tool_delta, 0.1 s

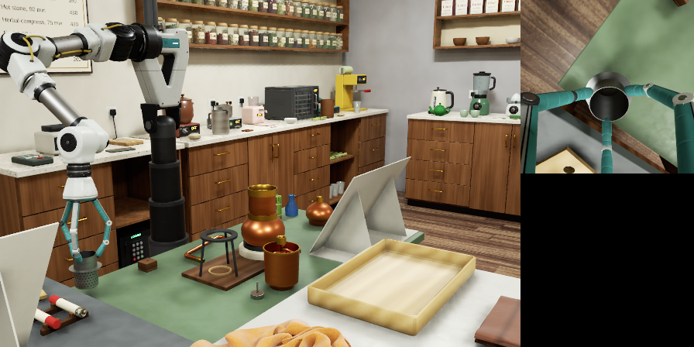R -459 462 1241, 1 99 -11, 89 -6 -46, 52, tips 0 -29 198, 30 17 199, -29 16 199. Base. Camera 1292, 0 20 98, 100 1 0

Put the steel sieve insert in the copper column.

R498500482500500500485t500518495i473485492m527486492 B500500500
